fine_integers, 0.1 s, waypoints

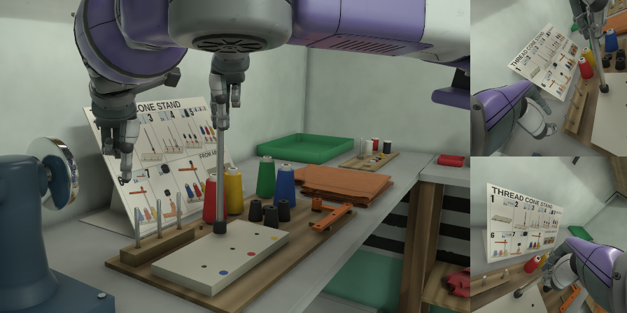R 510 99 253, 0 -1 -100, 62 -78 0, 4, tips 14 37 124, 24 58 126, 6 55 125, -10 42 56. L 576 273 183, 0 0 -100, -77 64 0, 10, tips 15 -29 124, 15 -64 125, 6 -43 75, -10 -40 66. Base. Camera 41 734 360, 55 -81 -21, -82 -57 1
50951,9908,25270,29597,10362,-37,387,1449,3749,12381,2421,5818,12558,584,5454,12524,-1001,4213,5612,57628,27295,18343,-13317,28427,67,989,1462,-2879,12396,1529,-6395,12541,623,-4342,7457,-1000,-4008,6632,0,0,0

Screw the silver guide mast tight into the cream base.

50999,9953,25459,30350,7890,96,0,1550,3998,12281,2371,5517,12458,584,5252,12422,-998,4174,5688,57599,27330,18321,-13328,28374,61,919,1539,-2838,12418,1460,-6398,12553,617,-4347,7519,-904,-4014,6606,-6,-3,-1
